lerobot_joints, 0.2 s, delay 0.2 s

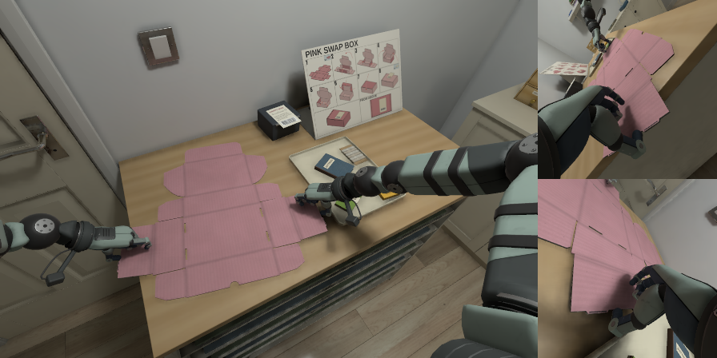R joints 114 49 24 99 -2 -11 -89, 514 -241 14, 6 8 -100, 62 78 10, 32, tips 13 9 91, 13 70 91, 5 37 62, -8 34 55. L joints 107 16 -21 77 -65 -24 -72, 499 237 12, 1 -9 -100, -13 99 -9, 36, tips 12 -8 92, 11 -76 95, 5 -37 62, -8 -34 56. Torso joints 765. Base. Head -14 49. Camera 133 -20 635, 64 -16 -75, -25 -97 0
{"right_j1.pos": 113.8, "right_j2.pos": 49.4, "right_j3.pos": 24.0, "right_j4.pos": 98.6, "right_j5.pos": -2.2, "right_j6.pos": -11.4, "right_j7.pos": -89.4, "right_grip.pos": 40, "right_thumb_x.pos": 12.5, "right_thumb_y.pos": 8.6, "right_thumb_z.pos": 91.5, "right_index_x.pos": 12.8, "right_index_y.pos": 69.5, "right_index_z.pos": 91.4, "right_middle_x.pos": 5.1, "right_middle_y.pos": 36.8, "right_middle_z.pos": 62.3, "right_ring_x.pos": -8.3, "right_ring_y.pos": 33.7, "right_ring_z.pos": 55.2, "left_j1.pos": 107.0, "left_j2.pos": 15.8, "left_j3.pos": -21.1, "left_j4.pos": 76.5, "left_j5.pos": -65.2, "left_j6.pos": -23.8, "left_j7.pos": -72.3, "left_grip.pos": 45, "left_thumb_x.pos": 11.9, "left_thumb_y.pos": -7.6, "left_thumb_z.pos": 91.6, "left_index_x.pos": 11.5, "left_index_y.pos": -76.0, "left_index_z.pos": 94.6, "left_middle_x.pos": 5.2, "left_middle_y.pos": -36.7, "left_middle_z.pos": 62.3, "left_ring_x.pos": -8.4, "left_ring_y.pos": -34.1, "left_ring_z.pos": 55.5, "t1.pos": 764.6, "forward.pos": 0.0, "left.pos": 0.0, "turn_left.pos": 0.0, "pan.pos": -14.3, "tilt.pos": 48.7}

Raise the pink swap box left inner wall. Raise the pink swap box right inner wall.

{"right_j1.pos": 115.5, "right_j2.pos": 51.9, "right_j3.pos": 24.2, "right_j4.pos": 100.1, "right_j5.pos": -5.9, "right_j6.pos": -15.3, "right_j7.pos": -92.7, "right_grip.pos": 35, "right_thumb_x.pos": 18.1, "right_thumb_y.pos": 11.6, "right_thumb_z.pos": 89.7, "right_index_x.pos": 12.5, "right_index_y.pos": 69.0, "right_index_z.pos": 91.4, "right_middle_x.pos": 5.2, "right_middle_y.pos": 36.8, "right_middle_z.pos": 62.4, "right_ring_x.pos": -8.3, "right_ring_y.pos": 33.7, "right_ring_z.pos": 55.3, "left_j1.pos": 108.6, "left_j2.pos": 18.4, "left_j3.pos": -19.0, "left_j4.pos": 76.8, "left_j5.pos": -68.9, "left_j6.pos": -25.4, "left_j7.pos": -70.7, "left_grip.pos": 19, "left_thumb_x.pos": 13.2, "left_thumb_y.pos": -14.2, "left_thumb_z.pos": 90.5, "left_index_x.pos": 13.4, "left_index_y.pos": -66.9, "left_index_z.pos": 93.7, "left_middle_x.pos": 5.2, "left_middle_y.pos": -36.7, "left_middle_z.pos": 59.7, "left_ring_x.pos": -8.4, "left_ring_y.pos": -34.1, "left_ring_z.pos": 53.0, "t1.pos": 764.9, "forward.pos": -0.1, "left.pos": 0.1, "turn_left.pos": 0.0, "pan.pos": -14.2, "tilt.pos": 48.7}
